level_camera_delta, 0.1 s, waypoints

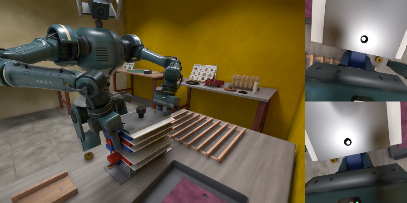R -121 282 418, 16 97 18, 71 1 -70, 32. L 44 287 586, -19 96 -21, -72 1 70, 32. Base. Camera 406, 0 31 95, 100 -2 0

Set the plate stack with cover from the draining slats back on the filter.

R500526502502501499468 L500522500502500499468 B501500500
